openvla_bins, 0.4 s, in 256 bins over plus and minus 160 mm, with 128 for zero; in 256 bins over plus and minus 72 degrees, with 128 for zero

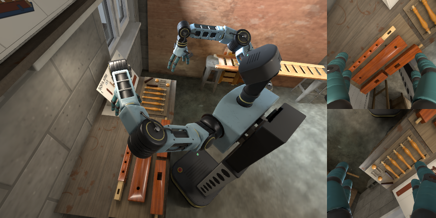R 96 -280 986, -5 60 80, -77 48 -41, 112, tips 19 -66 131, 19 66 131, -19 66 131, -19 -66 131. L -182 -22 774, -5 60 80, 77 -48 41, 112, tips 19 66 131, 19 -66 131, -19 -66 131, -19 66 131. Base. Camera 1742, 5 -60 -80

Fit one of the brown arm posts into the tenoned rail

125 139 124 126 107 101 197 128 141 128 128 116 128 128 116 128 128 140 128 128 132 128 131 121 118 196 128 115 128 128 141 128 128 141 128 128 115 128 128 128 128
